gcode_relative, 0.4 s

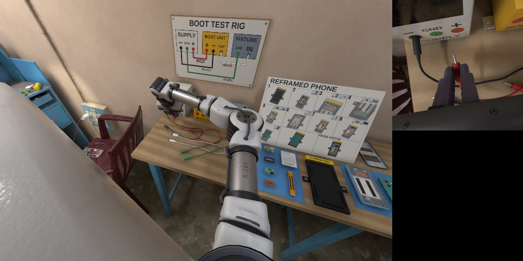R 690 531 63, 42 15 -90, 37 -93 3, 10. Base. Camera 236 50 549, 59 44 -68, 60 -80 0

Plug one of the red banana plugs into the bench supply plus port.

G91 G1 X11.8 Y4.6 Z-8.0 A0.2 B-0.6 C-2.4 S0.2
